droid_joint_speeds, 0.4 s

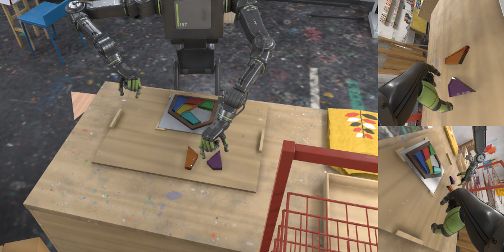R joints 76 84 -85 124 90 -40 -47, 422 -279 143, 42 -11 -90, 25 97 0, 36, tips 15 12 124, 15 82 125, 6 44 74, -10 40 66, -21 39 59. L joints 78 16 -86 46 91 -41 -51, 706 85 82, 37 15 -92, -37 93 1, 54, tips 15 0 125, 15 -94 125, 6 -44 74, -10 -40 66, -21 -39 59. Torso joints 453. Base. Camera 1580 54 1111, -70 -5 -71, -3 100 -4

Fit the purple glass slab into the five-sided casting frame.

[0.00, 0.00, 0.00, 0.00, 0.00, 0.00, 0.00, 0.63, 0.000, 0.000, 0.000, 0.000, 0.000, 0.000, 0.000, 0.000, 0.000, 0.000, 0.000, 0.000, 0.000, 0.000, 0.000, -0.07, -0.04, 0.03, -0.08, 0.01, 0.04, -0.08, 0.44, 0.000, 0.000, 0.000, 0.000, 0.000, 0.000, 0.000, 0.000, 0.000, 0.000, 0.000, 0.000, 0.000, 0.000, 0.000, 0.000, 0.000, 0.000, 0.000]
